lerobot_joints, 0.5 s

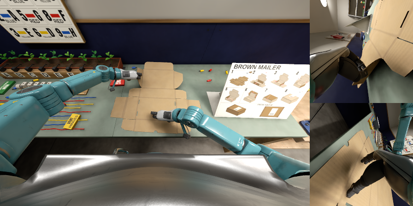R joints 16 32 -52 119 26 -55 -29, 353 -47 16, 43 -2 -90, 15 99 5, 96, tips 15 -12 123, 21 100 126, 4 106 125. L joints 63 29 -82 54 -28 35 45, 613 110 75, 61 -34 -72, 13 94 -33, 0, tips 16 -34 122, 20 -48 123, 4 -47 123. Torso joints 472. Base. Head 0 57. Camera 94 0 566, 54 0 -84, 0 -100 0
{"right_j1.pos": 15.9, "right_j2.pos": 31.6, "right_j3.pos": -52.2, "right_j4.pos": 119.3, "right_j5.pos": 25.7, "right_j6.pos": -54.8, "right_j7.pos": -29.2, "right_grip.pos": 100, "right_thumb_x.pos": 15.5, "right_thumb_y.pos": -12.3, "right_thumb_z.pos": 123.0, "right_index_x.pos": 21.0, "right_index_y.pos": 100.1, "right_index_z.pos": 125.6, "right_middle_x.pos": 4.1, "right_middle_y.pos": 106.4, "right_middle_z.pos": 125.3, "left_j1.pos": 62.9, "left_j2.pos": 29.3, "left_j3.pos": -82.0, "left_j4.pos": 54.1, "left_j5.pos": -27.9, "left_j6.pos": 35.5, "left_j7.pos": 45.3, "left_grip.pos": 0, "left_thumb_x.pos": 16.0, "left_thumb_y.pos": -34.0, "left_thumb_z.pos": 122.3, "left_index_x.pos": 20.0, "left_index_y.pos": -48.3, "left_index_z.pos": 123.1, "left_middle_x.pos": 4.0, "left_middle_y.pos": -47.1, "left_middle_z.pos": 123.3, "t1.pos": 472.5, "forward.pos": 0.0, "left.pos": 0.0, "turn_left.pos": 0.0, "pan.pos": 0.1, "tilt.pos": 57.2}

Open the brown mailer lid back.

{"right_j1.pos": 15.2, "right_j2.pos": 31.4, "right_j3.pos": -52.5, "right_j4.pos": 117.3, "right_j5.pos": 25.3, "right_j6.pos": -53.9, "right_j7.pos": -29.3, "right_grip.pos": 89, "right_thumb_x.pos": 27.4, "right_thumb_y.pos": -3.0, "right_thumb_z.pos": 125.3, "right_index_x.pos": 23.2, "right_index_y.pos": 89.9, "right_index_z.pos": 127.3, "right_middle_x.pos": 4.0, "right_middle_y.pos": 106.3, "right_middle_z.pos": 125.3, "left_j1.pos": 77.7, "left_j2.pos": 41.4, "left_j3.pos": -101.1, "left_j4.pos": 84.8, "left_j5.pos": -39.5, "left_j6.pos": 14.7, "left_j7.pos": 61.8, "left_grip.pos": 0, "left_thumb_x.pos": 17.1, "left_thumb_y.pos": -50.3, "left_thumb_z.pos": 118.1, "left_index_x.pos": 20.0, "left_index_y.pos": -38.3, "left_index_z.pos": 119.4, "left_middle_x.pos": 4.8, "left_middle_y.pos": -40.4, "left_middle_z.pos": 121.7, "t1.pos": 471.8, "forward.pos": -0.1, "left.pos": -0.1, "turn_left.pos": 0.0, "pan.pos": 0.1, "tilt.pos": 57.2}
